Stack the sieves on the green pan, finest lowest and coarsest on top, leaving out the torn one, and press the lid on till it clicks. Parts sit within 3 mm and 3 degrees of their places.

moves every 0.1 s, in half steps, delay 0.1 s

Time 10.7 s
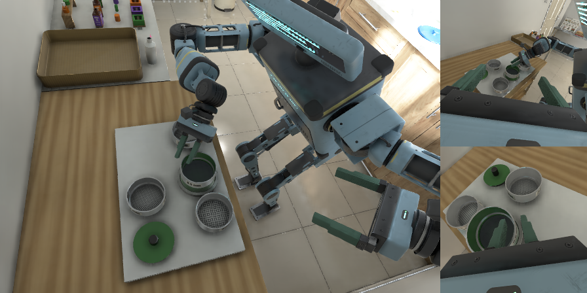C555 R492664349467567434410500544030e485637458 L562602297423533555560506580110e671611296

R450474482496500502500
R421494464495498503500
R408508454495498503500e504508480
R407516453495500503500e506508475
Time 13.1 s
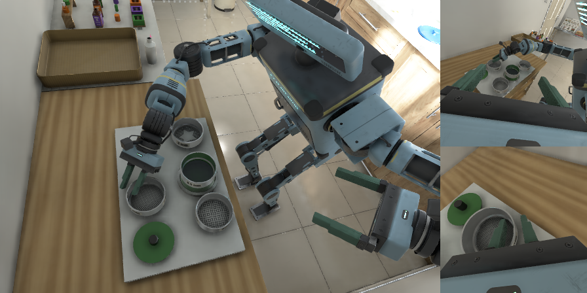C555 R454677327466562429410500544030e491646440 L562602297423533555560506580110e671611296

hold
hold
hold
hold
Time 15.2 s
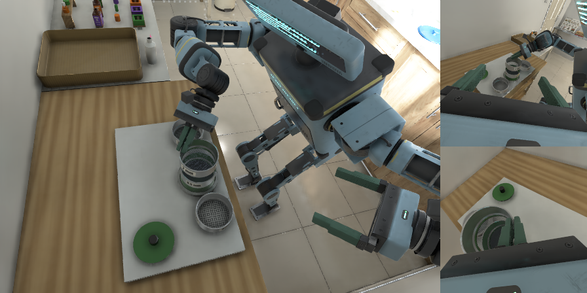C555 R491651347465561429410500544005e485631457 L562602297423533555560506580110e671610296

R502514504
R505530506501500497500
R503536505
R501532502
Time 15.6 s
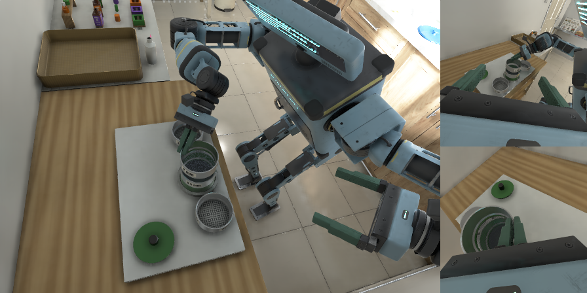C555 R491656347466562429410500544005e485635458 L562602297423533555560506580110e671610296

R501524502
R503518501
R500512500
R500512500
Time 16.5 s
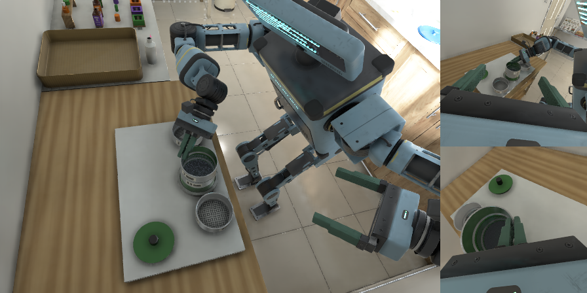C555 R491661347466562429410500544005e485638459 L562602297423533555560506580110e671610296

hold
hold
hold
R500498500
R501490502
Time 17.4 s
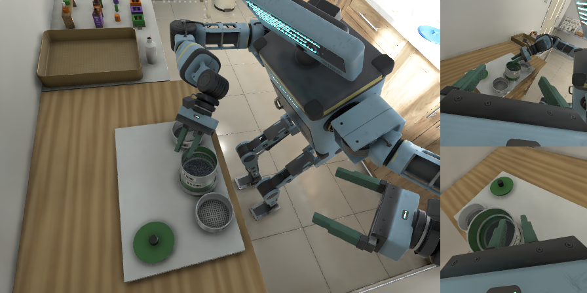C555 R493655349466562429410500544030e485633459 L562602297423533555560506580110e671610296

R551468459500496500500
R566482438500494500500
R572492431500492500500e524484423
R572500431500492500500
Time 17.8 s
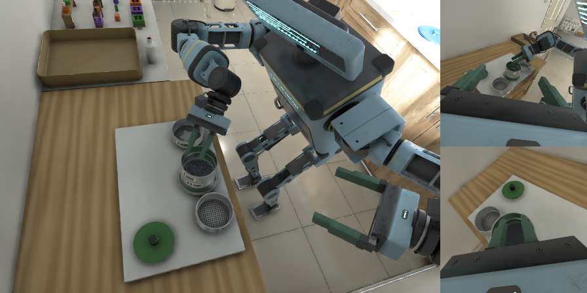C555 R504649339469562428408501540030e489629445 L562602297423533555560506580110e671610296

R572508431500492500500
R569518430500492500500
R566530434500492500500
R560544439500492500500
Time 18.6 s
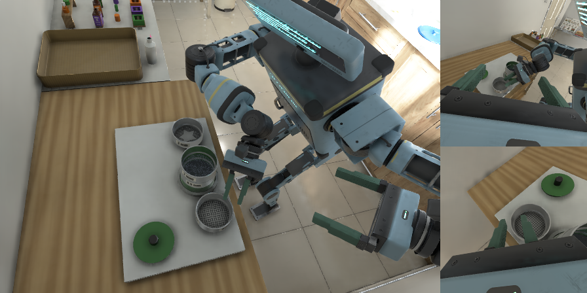C555 R529662314476563426405500530030e502635421 L562602297423533555560506580110e671610296

R504514498
R500504500500500500500
hold
R500498500
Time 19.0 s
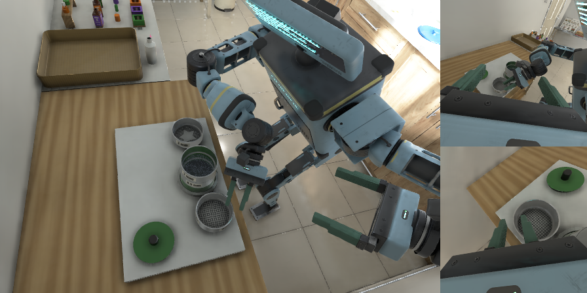C555 R531667313477563425405501530030e503637419 L562602297423533555560506580110e671611296

hold
hold
R498498501
hold
hold
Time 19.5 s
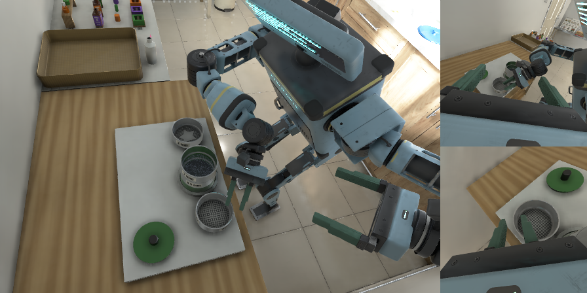C555 R530666313477563425405501530030e503637420 L562602297423533555560506580110e671611296

hold
R500512491
R498526481
R496542473
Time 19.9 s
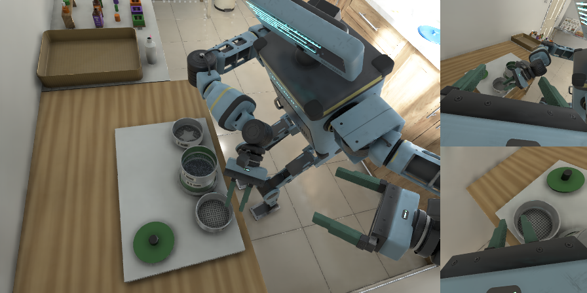C555 R530669311477563425405501530030e504639419 L562602297423533555560506580110e671611296

R495550471
R497542479
R499528489
R501514497
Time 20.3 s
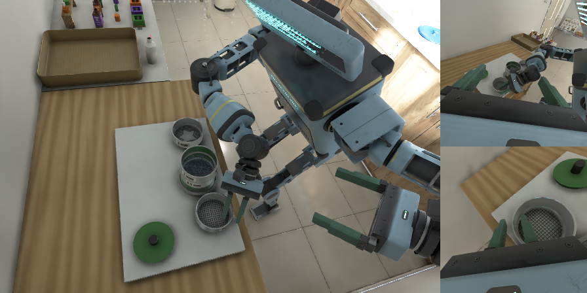C555 R529677307477563426405501530030e507644416 L562602297423533555560506580110e671611296

hold
hold
R500500500500500500470
hold
hold
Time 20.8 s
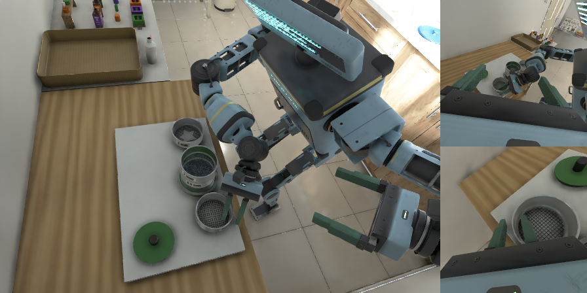C555 R529678307477563425405501530022e507644416 L562602297423533555560506580110e671611296

hold
hold
hold
R500496500
R500482500
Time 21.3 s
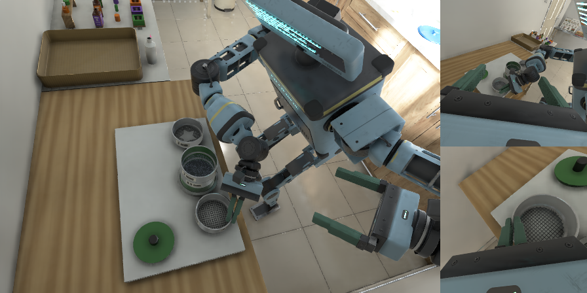C555 R529678307477563426405501530005e507644416 L562602297423533555560506580110e671611296

R500464500
R498440501e498460496
R496418502500502500500e497448499
R495404504e498444501
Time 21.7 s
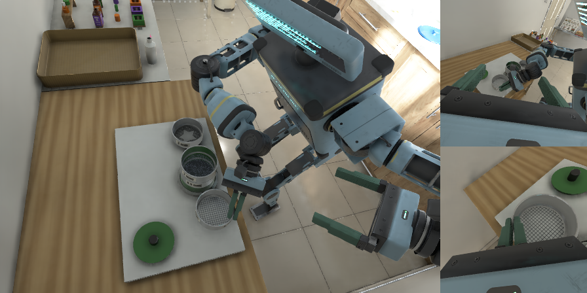C555 R529666307477563426405501530005e506637416 L562602297423533555560506580110e671610296

R495400509500502500500e500444500
R492400515500504500500e498444505
R490402520e496444511
R484408532498504501500
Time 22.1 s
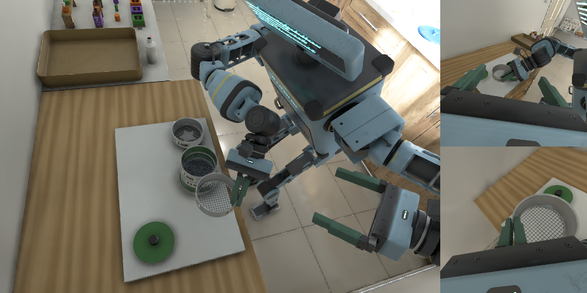C555 R528644310476563426405502532005e505625417 L562602297423533555560506580110e671610296

R475422547
R467456566500502500500
R461492578500502500500
R462526579500504500500
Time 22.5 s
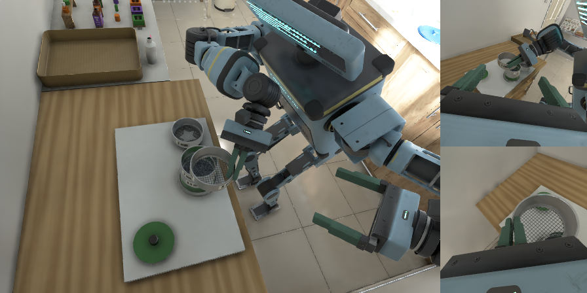C555 R521634323474562426406502534005e498620428 L562602297423533555560506580110e671610296

R466544573
R475544556
R482530537
R491516519
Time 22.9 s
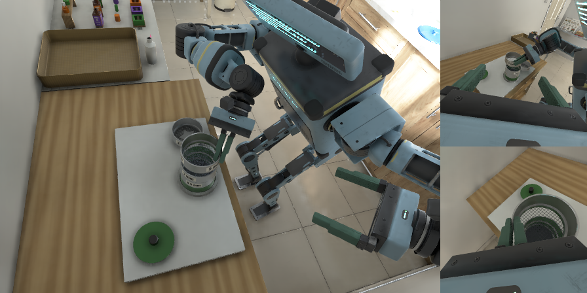C555 R516642335473562426407502535005e491626440 L562602297423533555560506580110e671610296

hold
hold
hold
hold
hold
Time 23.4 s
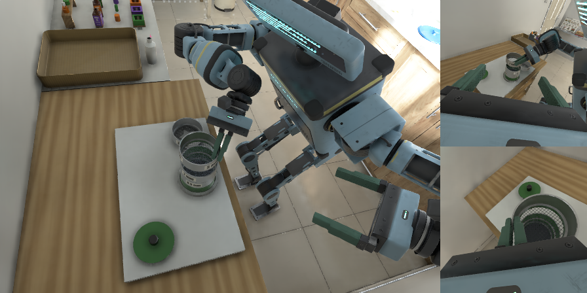C555 R515643336473562427407501536005e491627440 L562602297423533555560506580110e671610296

R501500497
hold
hold
hold
R502516504
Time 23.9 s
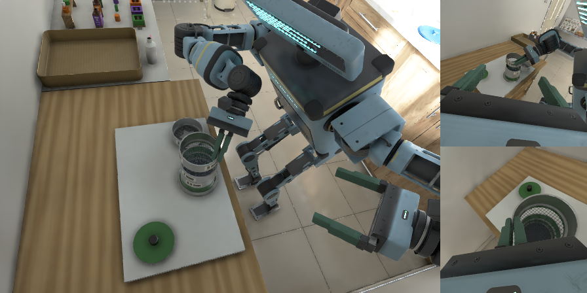C555 R515643336473562427407501535005e491627440 L562602297423533555560506580110e671610296

R503532507
R503536505
R501532502503500501500e497512503
R500526500e500504500
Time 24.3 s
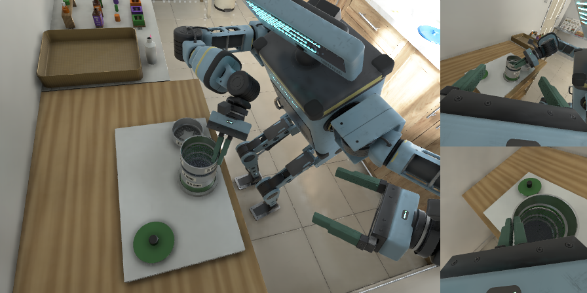C555 R516650337473563427406501535005e490631441 L562602297423533555560506580110e671610296

R500516500500500500500
R500512500
R500514500
hold
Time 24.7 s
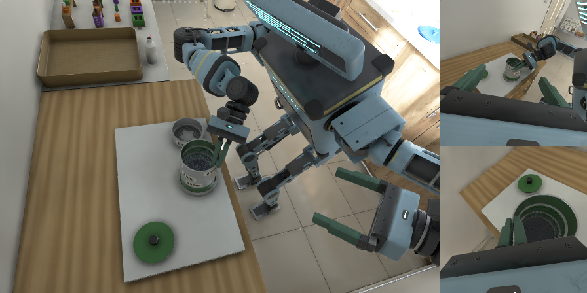C555 R516653337473563427406501535005e490632441 L562602297423533555560506580110e671610296

hold
R500500500
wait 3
R500502500500500500525 L482494499499498498460
L459492497499498498460
L429512495500496496460
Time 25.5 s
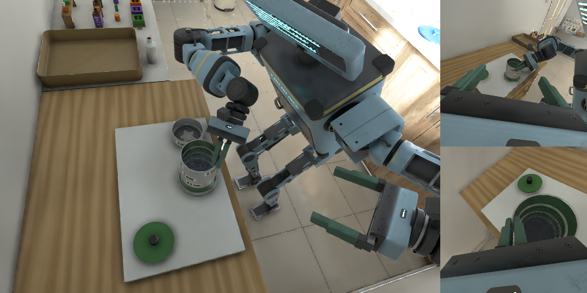C555 R516653337473563427406501535005e490632441 L558601297423534554559506581096e668610294

R500500500 L411534493498492492460
R500486504 L413550494498490490470e444506464
R502470510 L422556494497488493500e452508472
R502450523 L427564494497488493500
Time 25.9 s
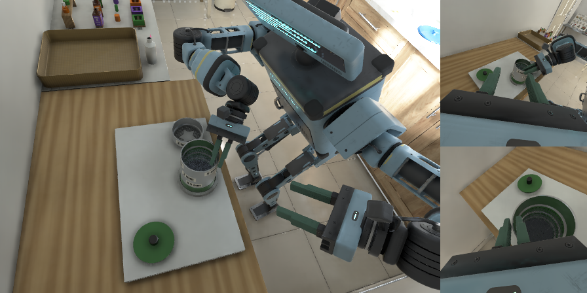C555 R516650338473563427406501535027e490631442 L541610296422539549554503584052e655611286

R498432543500500500540 L424572493497486488500
R486430566500500500540 L420578493496486486500
R477442583501500502540 L421582495494486487500
R472458592500500500540e483478587 L422584494494484487500
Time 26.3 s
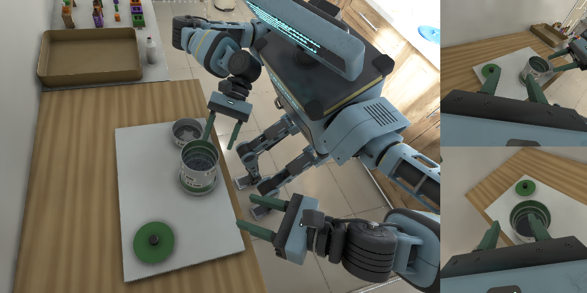C555 R514636351473563427406501535073e487624452 L524627294422547540546501589052e644603284

R469468596502500499537 L424584493496484486500
R469478598 L421582492497484488500
R466488597 L421582492495486489500
R472502582 L421582492495486489500
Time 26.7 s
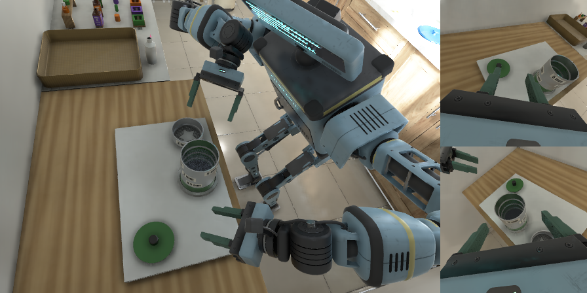C555 R507631372473563427406501535110e484624474 L508644293422556530536500593052e625596284

R480512558 L420578493497486488500
R490514531 L416572495498488490500
R494508511 L413566494497490493500
L422552494497494495500
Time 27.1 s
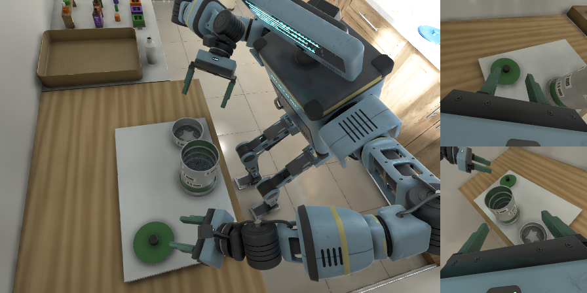C555 R504633380473563427406501535110e485627484 L490660291425562522528499596052e603597285

R500500500 L439534497498496496500
L464516499
L487504500
L497500499
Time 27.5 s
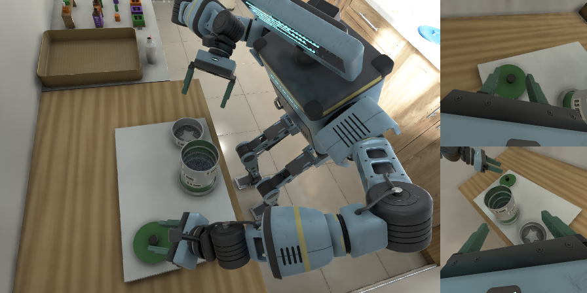C555 R504633380473563427406501535110e485627484 L482665291425563521527499596052e593600287

hold
hold
L503510501
L508528503
L499550507
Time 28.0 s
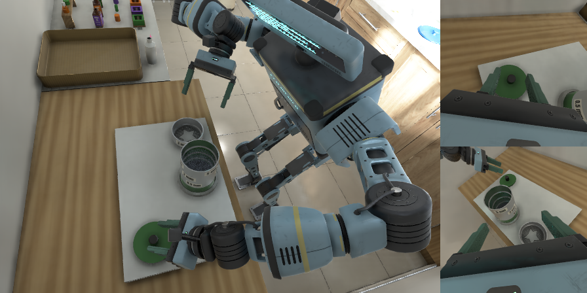C555 R504633380473563427406501535110e485627484 L482666291425563521526500596052e593601286

L478564510
L471562509
L478546506
L491526504
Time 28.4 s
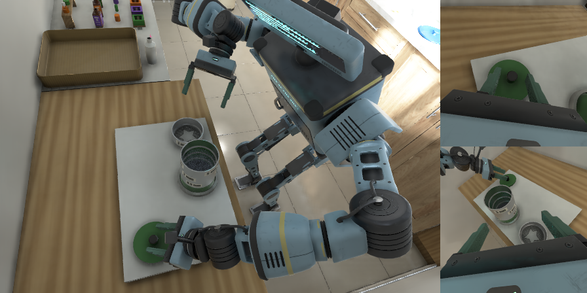C555 R504633380473563427406501535110e485627484 L478679293425563521527500596052e587609286

L498510501
hold
L500500500500500500460
L500500500500500500460
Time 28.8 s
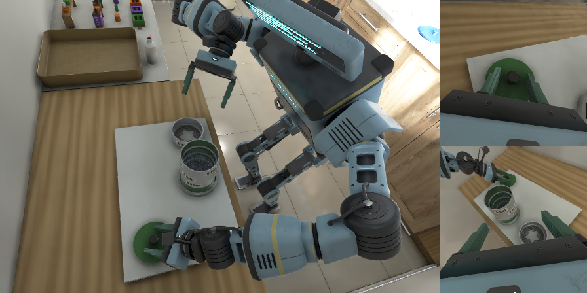C555 R504633380473563427406501535110e485627484 L477681293425563521527500596052e586610286

L500500500500500500460
L500500500500500500464
hold
hold
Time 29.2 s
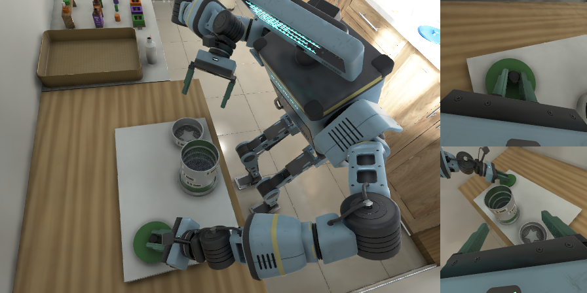C555 R504633380473563427406501535110e485627484 L477681293425563521527500596023e586610286

hold
L500488500
L501470502500502500500
L508442512500508500500
L519418526500514500500
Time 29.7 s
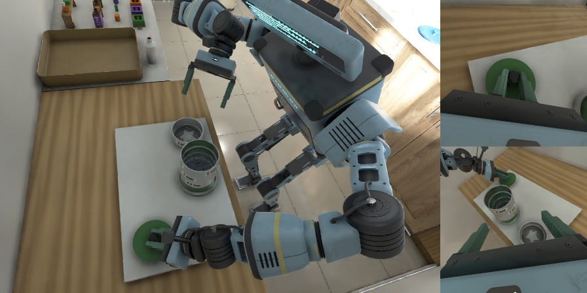C555 R504633380473563427406501535110e485627484 L478675294426563523529500596023e588606286

L528406542500520500500
L537408556500524500500
L542414567500528500500
L546422571500530500500
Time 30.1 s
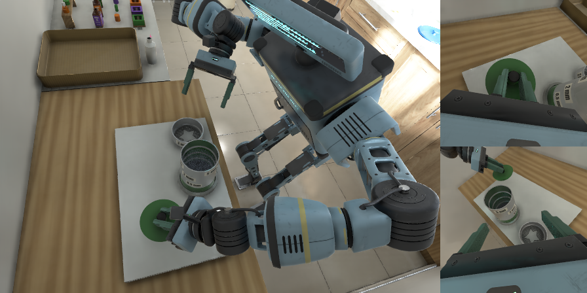C555 R504633380473563427406501535110e485627484 L485655305431563535544500590023e597596288

L551428576500530500500e539464508
L555434580500528500500
R500500500 L558446583500526500500
L560460587500522500500
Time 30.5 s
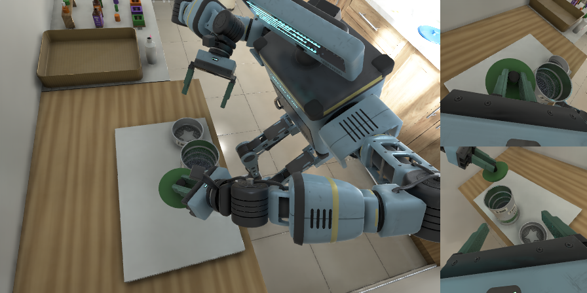C555 R504633380473563427406501535110e485627484 L497641322439563548562500579023e605589289

L550484574500516500500
L535508552502510499500
L519518526
L506510508
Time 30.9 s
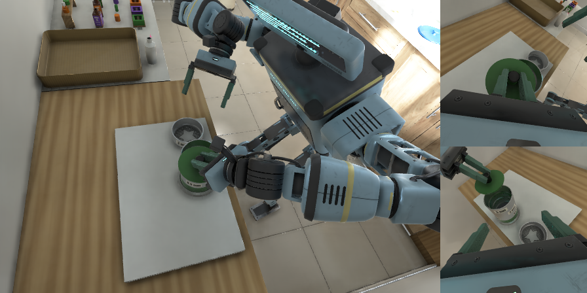C555 R504633380473563427406501535110e485627484 L505641334443563553568500573023e610587290

hold
hold
L499502521
L499504540
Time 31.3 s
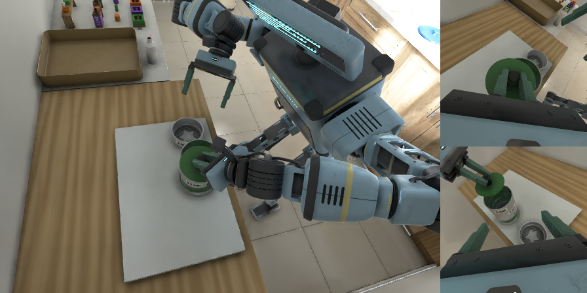C555 R504633380473563427406501535110e485627484 L505641336443563553568500573023e609587290

L498512554
L500518553
L500522533
L501518511
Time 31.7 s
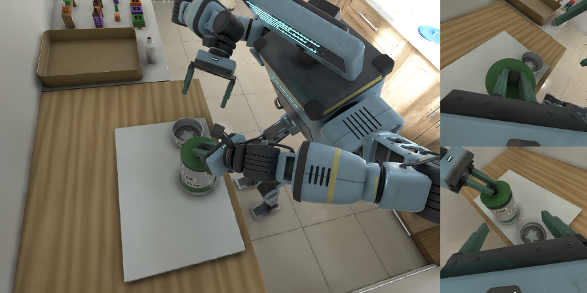C555 R504633380473563427406501535110e485627484 L505645346443563553568500573023e605584293

L500518500
L499516498
L500516500
L500518500
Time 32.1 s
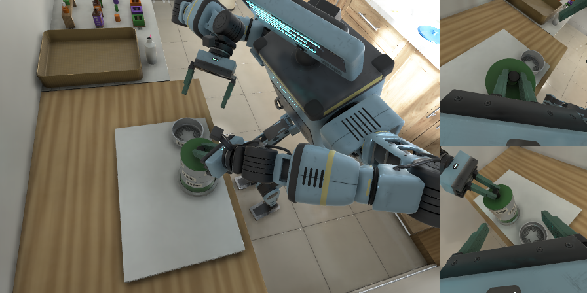C555 R504633380473563427406501535110e485627484 L505647346443562553568500573023e604585292

L500524500
L500532500
L500538500
L502542499
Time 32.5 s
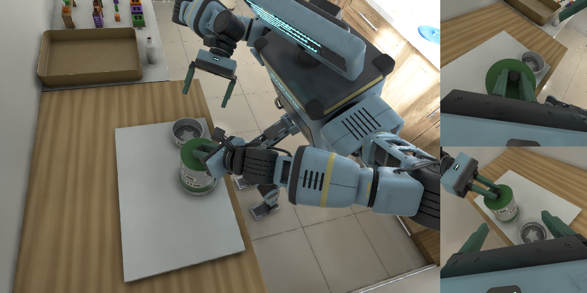C555 R505633381473563427406501535110e485627484 L505648346442561554568501573024e604587291

hold
L500530500
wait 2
L500516500
L500504500
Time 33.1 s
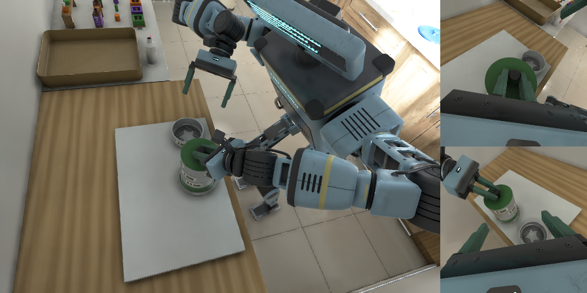C555 R505633381473563427406501535110e485627484 L505649346441561554568501573023e604587291

L500498500
L500494500497500495529
hold
hold
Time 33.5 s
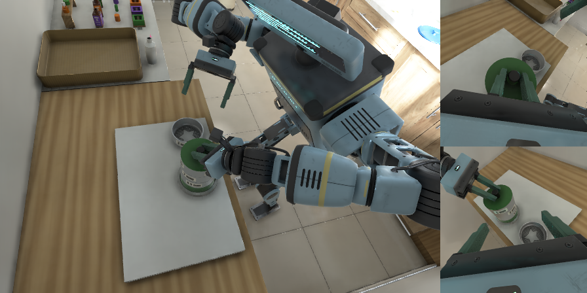C555 R504633380473563427406501535110e485627484 L505648346443563553568500573044e604585292

hold
L502498499
L508482494
L516462486500500500540
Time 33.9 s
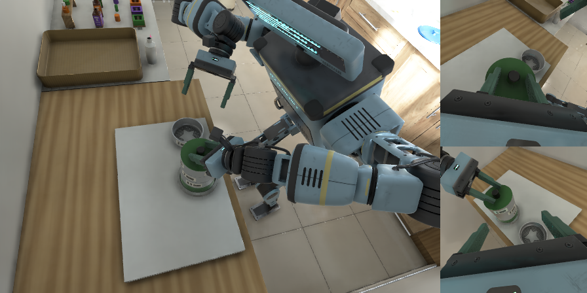C555 R504633380473563427406501535110e485627484 L505647345444563553568500573052e605585293

L532442470501500502540
L549430453500500500540
L562430443500500500540
L562438443500500500527
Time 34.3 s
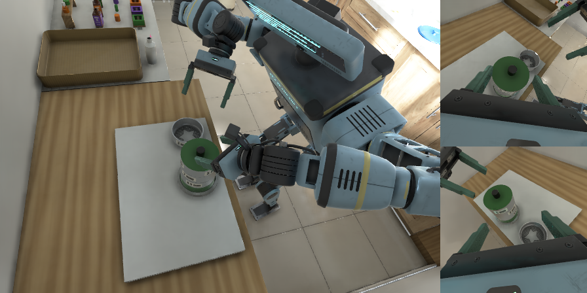C555 R504633380473563427406501535110e485627484 L515633336443563553568500573098e620584291

L551454454
L535468466
L518484483
hold
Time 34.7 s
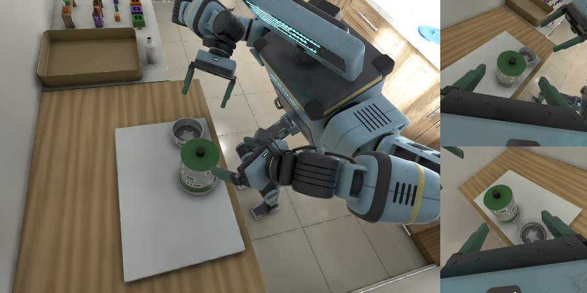C555 R504633380473563427406501535110e485627484 L523625329443563553568500574110e631587290

hold
hold
hold
hold
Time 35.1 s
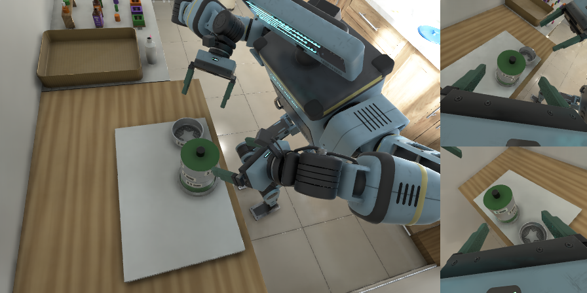C555 R504633380473563427406501535110e485627484 L523626329443563553568500573110e631587290

hold
hold
hold
hold
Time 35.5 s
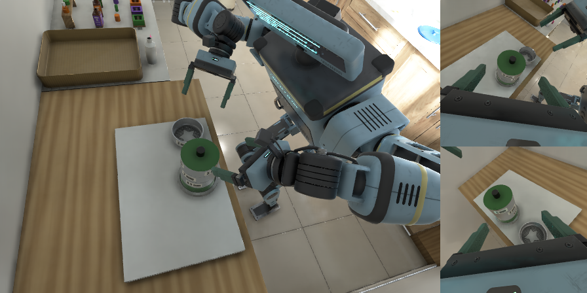C555 R504633380473563427406501535110e485627484 L523626329443563553568500573110e631587290

done
